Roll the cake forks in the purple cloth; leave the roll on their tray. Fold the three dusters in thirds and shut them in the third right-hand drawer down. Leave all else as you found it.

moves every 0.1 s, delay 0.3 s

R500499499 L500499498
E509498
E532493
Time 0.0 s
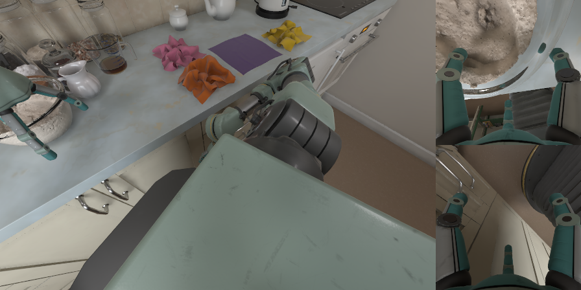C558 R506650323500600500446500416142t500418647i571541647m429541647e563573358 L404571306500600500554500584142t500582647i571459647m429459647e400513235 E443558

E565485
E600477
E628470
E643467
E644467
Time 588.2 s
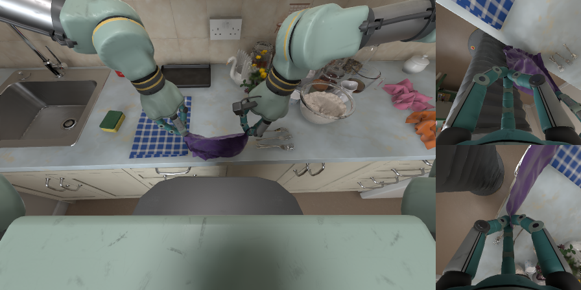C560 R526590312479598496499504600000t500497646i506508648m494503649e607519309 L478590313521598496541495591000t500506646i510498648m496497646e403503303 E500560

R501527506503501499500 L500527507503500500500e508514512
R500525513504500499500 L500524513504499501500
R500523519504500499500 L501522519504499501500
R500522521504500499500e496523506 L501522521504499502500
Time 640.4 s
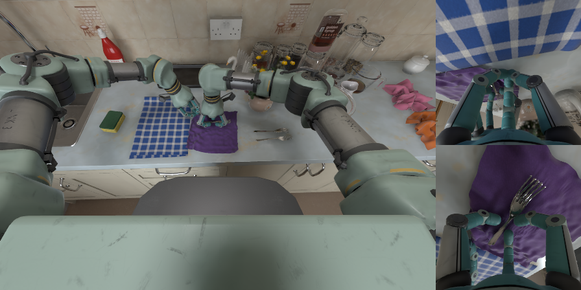C560 R498638357500600501500501400028t500478633i518511633m481511632e559565324 L477634370537593507463508593000t500505648i507496647m494498648e411552317 E500560

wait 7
R501491499
R503484498
R509478496
R517479493
R527484490
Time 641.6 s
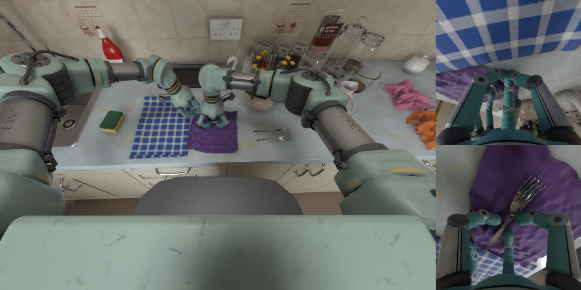C560 R498637357500600501500501400028t500478633i519511633m481511632e559564324 L477634370537593507463508593000t500505648i507496647m494498648e411552317 E500560

R534489487
R539494486499500500500
R540495485
R541496485
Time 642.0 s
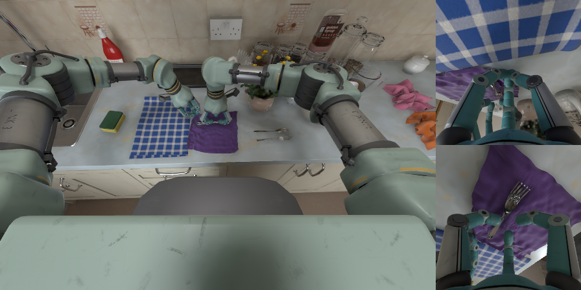C560 R504631355500600501500501400028t500478633i519511633m481511632e569560324 L477634370537593507463508593000t500505648i507496647m494498648e411552317 E500560

R540496485
R540495486
R540495486
R540496486500499500500
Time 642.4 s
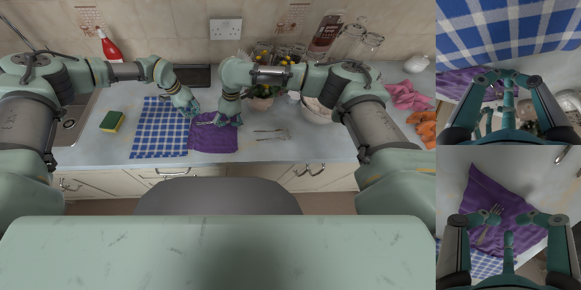C560 R517630351500600501500501400028t500478633i519511633m481511632e583559322 L477634370537593507463508593000t500505648i507496647m494498648e411552317 E500560

R540498485
R540500485499498500500
R540501486499497500500
R540502487499496500500
